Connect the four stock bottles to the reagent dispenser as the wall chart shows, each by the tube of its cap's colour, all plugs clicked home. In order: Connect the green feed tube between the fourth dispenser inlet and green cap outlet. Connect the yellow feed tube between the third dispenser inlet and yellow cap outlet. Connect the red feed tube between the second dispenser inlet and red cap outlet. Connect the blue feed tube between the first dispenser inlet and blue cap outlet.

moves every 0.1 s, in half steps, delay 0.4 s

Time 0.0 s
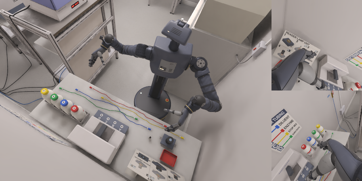C561 R434718428506547412404525507096t515488623i521606624m504606625r487607622l472604602e479756509 L556706317411544509503486599096t515512623i521394624m504394625r487393622l472396602e658735354

hold
Lm500502500
Li498500500m500519499r500511501l500502501
Li496500500m500544485r500542494l502524507
Li495500500m502555462r502563467l506554496
Lm502541456r503551448l507561468
Li498500500m502517469r502523457l505538455
Ll501511465
Lm500501494l500500486
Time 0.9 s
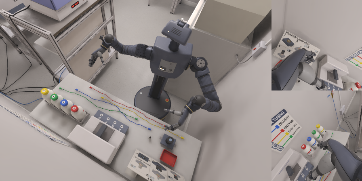C561 R434718428506547412404525507096t515488623i521606624m504606625r487607622l472604602e479756509 L556706317411544509503486599086t515512623i518395624m504428617r487423620l473411608e658735354

Lm500500496r500500498l500499494
Rm500498500 Lr500500498
Ri498500500m500481499r500489501l500498501 Lr500500498
Ri496500500m500456485r500458494l502476507 Lr500500498
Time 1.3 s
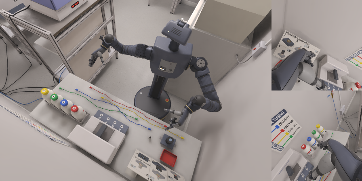C561 R434718428506547412404525507096t515488623i521606624m504606625r487607622l472604602e479756509 L556706317411544509503486599072t515512623i516395624m506456578r490460571l478462564e658735354

Ri495500500m502445462r502437467l506446496
Rm502459456r503450447l507439468 Lr500500498
Ri498500500m502483469r502477457l505462455
Rl501489465 Lr500499499
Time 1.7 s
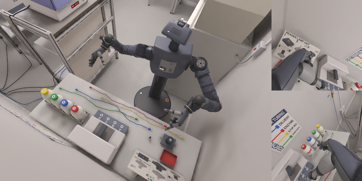C561 R434718428506547412404525507096t515488623i521606624m504601625r487604622l472604603e479756509 L556706317411544509503486599072t515512623i515395624m506456575r490461569l478461560e658735354

Rm500499494l500500486
Rt500501500i500499500m500500496r500501495l500501494 Lt500499500i500501500
R499504498499496503500t500509501i500491501m500500497 L504506499504502507500t500491502i500509502
R498510492497490505500t500513501i500489501 L511516494512508517500t500488501i500512501
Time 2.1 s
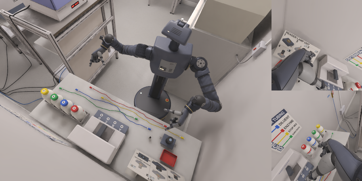C561 R434718428506547412404525507071t515488623i516605624m506544579r490540572l479538570e479756509 L556706317411544509503486599072t515512623i515395624m506456575r490461566l478461560e658735354

R496518487497482509500t500515501i500485501 L522530491520512531500t500485501i500515501
R496526480496476514500t500513500i500486500 L531544490530512541500t500489500i500512500
R500534473498472520500t500513500i500487500 L531550492537512545500t500489500i500512500
R504542467497470524500t500514500i500488500 L530550495542510546500t500488500i500512500
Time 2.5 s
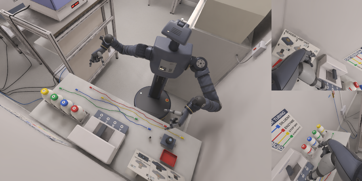C561 R434719428507546412403524505063t515493624i516599625m506544575r490540567l478539560e479756509 L556707317409540511505483598064t515507624i516400625m506456575r490460566l478461560e659736355

R509544463496472526500t500513500i500488500 L524548497543506543500t500488500i500512500
R515544460496476528500t500510500i500495500 L520542502544504541500t500490500i500505500
R517544455497478530500t500502500i500495500 L518534505546502540500t500492500i500505500e491558551
R520542452499482530500t500502500 L518526503549500541500t500497499i500507499m500500499r500500499l501500499
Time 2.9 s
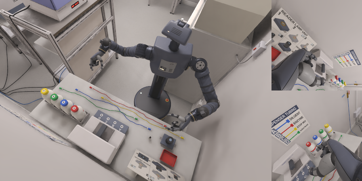C561 R434725423518546413402512485037t515510624i516582625m506544575r490540566l478539560e483762507 L562715316404507526522464591040t515492625i516417625m506456575r490460566l478461560e665749364

R520540452499484530500t500503499i500495499m500500499l501500499 L519522500548498539500t501483496i502523495m500500497r500500497l501500497
R520536450501486529500t501516496i501484496m500500497r500500497l501500497 L521518500547498538500t500495499i500506499m500500499r500500499l500500499
R522536449501488529500t500505499i500495499m500500499r500500499l500500499 L523514499548496539500t501482496i501514496m500500498r500500498l500500499
R524534449501488529500t501511498i501490498m500500498r500500498l500500498 L522514497547494538500t499508502i498488503m500500502r500500502l500500502
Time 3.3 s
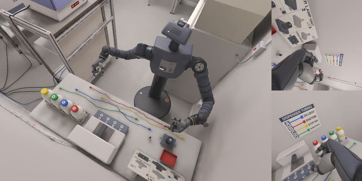C561 R437735413524549416406490467023t515520624i516573625m506544575r490540566l478539560e490770503 L567722316408467523539444573023t515480625i516426626m506456575r490460566l478461560e666763376

R523532447503490529500t499491502i499509502m500500502r500500502l500500502 L523516495549494537500
R523532447505490528500t499492502 L527516494549494537500
R525532446505490530500 L527518494549494537500
R527530447505490530500 L527518494549494535500
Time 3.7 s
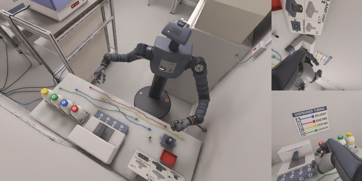C561 R441743403522554419414472458007t516531622i516562623m506544572r490540564l479539558e495774499 L572725315421439505553435554006t516469622i516440623m506456573r490460564l478461558e664772387

R529528447508490531500 L523520495549496535500
R531526446508490531500 L522522495549498537500
R534524447508490531500 L518524497551498536500
R536522449510490531500 L516526497551500534500
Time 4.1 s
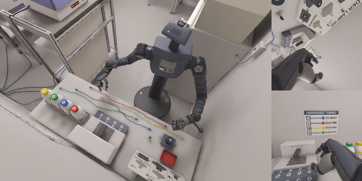C561 R446750391515561422426455450019t515523624i515570625m506544574r490540566l479539560e496777495 L578728312441423475570436532020t515478624i515429626m506456574r490460566l479461560e663777396

R540520448510490531500 L513526500549502535500
R543518449510488532500 L509528501549502537500
R543516451512488532500 L506528500549502537500
R545514450514488531500 L504528499549502537500
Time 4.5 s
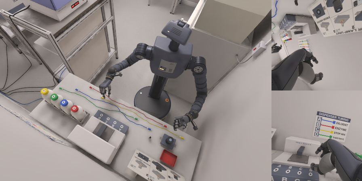C561 R454757378504569428445441441020t515522624i515571625m506544574r490540566l479539560e495779490 L585733310465428440587451508021t515478624i515429626m506456574r490460566l479461560e666779403

R548512451515488533500 L503528497549500537500
R548510451515490533500 L506526494549498535500
R550506453517490533500 L512524490549492535500
R553506454519490534500 L517520486550486532500
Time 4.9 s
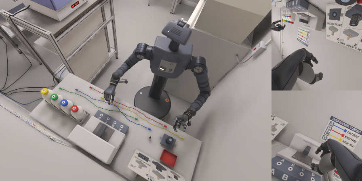C561 R463762366493575434466436431020t515522624i515571625m506544574r490540566l479539560e493781483 L587740309482449416597478492021t515478624i515429626m506456574r490460566l479461560e672775404

R553504456519492534500 L519518486549480529500
R554502460519492534500 L523516486548474527500
R557498461521494533500 L523516493550470524500
R556496464522494531500 L521516500550470518500
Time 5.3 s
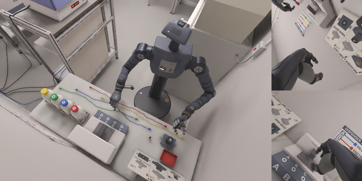C561 R473764356477579443489440421020t515522624i515571625m506544574r490540566l479539560e490783471 L590747306496481402599509494021t515478624i515429626m506456574r490460566l479461560e679769400

R554492466524494530500 L518516509550468514500
R555492468526494530500 L515516520552466511500
R554490471528494529500 L512518532550464507500
R554488472527492527500 L512518538547460504500e435518460
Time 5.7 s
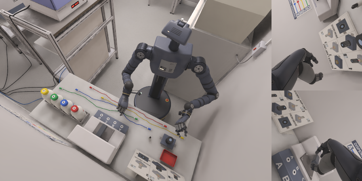C561 R485764347459579454507453412020t515522624i515571625m506544574r490540566l479539560e490784456 L595753304516520403595525521021t515478624i515429626m506456574r490460566l479461560e680764393

R549486474527492525500 L508518537542456501500
R543486476527492521500 L504518532536450501500
R534488481524492516500 L501516525525452500500
R523490486518492511500 L498512515516460497500
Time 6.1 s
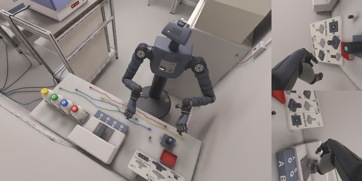C561 R495762341445576466518472406020t515522624i515571625m506544574r490540566l479539560e491781436 L599758309533552421585519549021t515478624i515429626m506456575r490460566l479461560e672766385

R514492491510494505500 L499508509508474498500
L499502504502488499500
R503500501500500500500
hold
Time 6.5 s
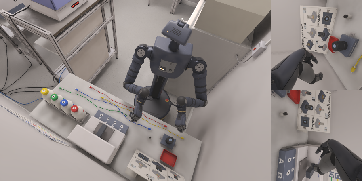C561 R504759336433571478528497404020t515522624i515571625m506544574r490540566l479539560e495776420 L601763318556570456560502580021t515478624i515429626m506456575r490460566l479461560e655770378

hold
B500500498
B500500493
L500500500 B500500486
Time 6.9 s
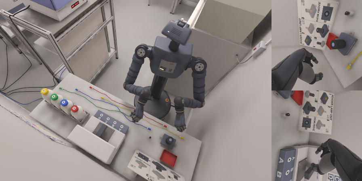C561 R506758335432571479529500404020t515522624i515571625m506544574r490540566l479539560e496774416 L601763319560571463553500585021t515478624i515429626m506456575r490460566l479461560e649771376

R498500501 B500500479
R496500501 L498500501 B500500473
B500500467
L498500501 B500500461
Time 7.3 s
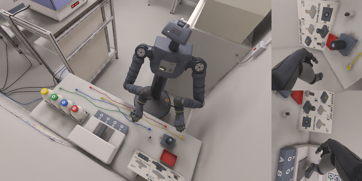C561 R504758336432571480528500404020t515522624i515571625m506544574r490540566l479539560e495774417 L599763319559571462554500584021t515478624i515429626m506456575r490460566l479461560e648771376

B500500454
B500500449
R499500503 L498498501 B500500444
B500500440
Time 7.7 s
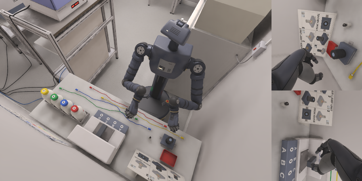C561 R493758344431571486519500402020t515522624i515571625m506544574r490540566l479539560e492774424 L586764317556571457561500579021t515478624i515429626m506456575r490460566l479461560e641771371

L498500501 B500500435
B500500431
R498500501 B500500427
B500500425
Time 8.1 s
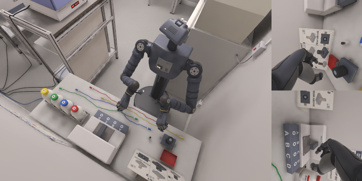C561 R475759360429571498503500400020t515522624i515571625m506544574r490540566l479539560e488774439 L563763318548571448573500568021t515478624i515429626m506456575r490460566l479461560e627771362

B500500422
B500500420
L501500502500502500500 B500500419
B500500418
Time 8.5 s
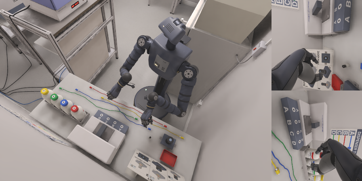C561 R456759386431571513481500402020t515522624i515571625m506544574r490540566l479539560e485774459 L533764326535571439586500550021t515478624i515429626m506456575r490460566l479461560e605771355

B500500417
L500498500 B500500418
B500500419
B500500420
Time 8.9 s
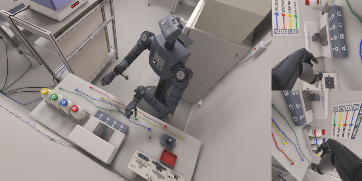C561 R443759414435571528460500408020t515522624i515571625m506544574r490540566l479539560e488774483 L505764340521571433595500530021t515478624i515429626m506456575r490460566l479461560e579771352

B500500421
B500500424
B500500428
B500500431
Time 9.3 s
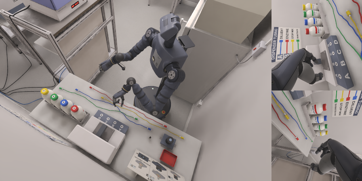C561 R436759451444571543438500421020t515522624i515571625m506544574r490540566l479539560e497774505 L477763363503571429600500505021t515478624i515429626m506456575r490460566l479461560e552771356

B500500435
B500500439
B500500444
L501500497 B500500449
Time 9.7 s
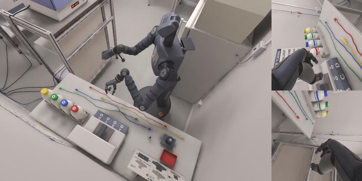C561 R439759489457571556420500440020t515522624i515571625m506544574r490540566l479539560e510774524 L455763393485571431598500478021t515478624i515429626m506456575r490460566l479461560e528771366

R501498497 B500500455
B500500461
B500500467
B500500473
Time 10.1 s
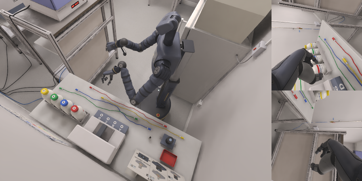C561 R446759512467571563411500454020t515522624i515571625m506544574r490540566l479539560e524774536 L446763415474571434593500463021t515478624i515429626m506456575r490460566l479461560e512771378

R499500498 L501500497500498500500 B500500479
B500500486
R499500498 B500500493
B503500498
